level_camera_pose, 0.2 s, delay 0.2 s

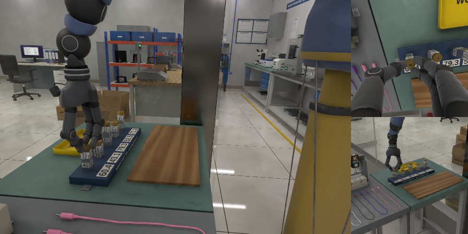R -247 262 556, 0 100 0, 29 0 96, 11, tips 0 -18 176, 15 17 177, -15 14 177. Base. Camera 373, 1 31 95, 100 -3 0
R438565389500600500529500596011t500500500i500500500m500500500 B500500500

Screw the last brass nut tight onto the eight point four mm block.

R437566390500600499591501541000t500513495i500491497m500492497
